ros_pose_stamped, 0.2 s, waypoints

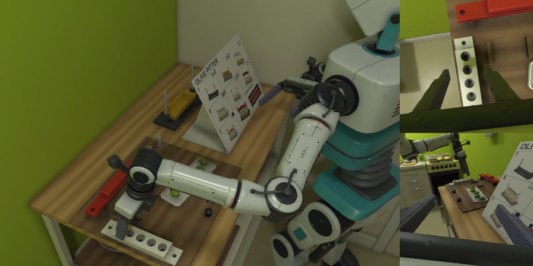R 275 145 157, -17 97 -16, 97 13 -21, 128. L 170 767 80, 24 15 -96, 51 -86 -1, 70. Base. Camera -406 949 885, 63 -44 -64, -56 -83 2
right_pose: {position: {x: 0.2746, y: 0.1449, z: 0.1565}, orientation: {x: -0.550, y: -0.526, z: -0.363, w: 0.537}}
right_gripper: {position: 0.1280}
left_pose: {position: {x: 0.1702, y: 0.7669, z: 0.0804}, orientation: {x: -0.955, y: -0.261, z: -0.136, w: 0.040}}
left_gripper: {position: 0.0703}
base: {forward: 0.0000, left: 0.0000, turn_left: 0.000}

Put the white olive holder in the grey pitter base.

right_pose: {position: {x: 0.2747, y: 0.1456, z: 0.1567}, orientation: {x: -0.550, y: -0.526, z: -0.364, w: 0.537}}
left_pose: {position: {x: 0.1698, y: 0.7655, z: 0.0595}, orientation: {x: -0.956, y: -0.256, z: -0.136, w: 0.042}}
left_gripper: {position: 0.0603}
base: {forward: -0.0003, left: 0.0000, turn_left: 0.000}
